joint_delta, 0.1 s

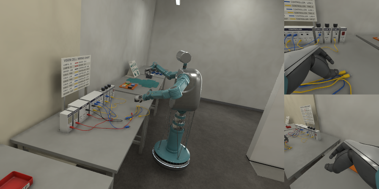R joints 54 54 -9 67 99 -94 -7, 516 -402 233, -22 63 -75, 94 34 0, 11, tips 15 28 124, 15 66 125, 6 43 74. L joints 52 81 -74 120 37 -18 94, 464 267 81, 13 -65 -74, -98 -20 0, 12, tips 15 -28 124, 15 -66 125, 6 -43 74. Torso joints 297. Base. Camera 155 1861 694, 16 -94 -31, -97 -22 14

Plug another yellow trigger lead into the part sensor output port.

R500500500500500500500501t500501500i500500500m500500500 L546483432468629549335501t500500500i500500500m500500500 B500500500
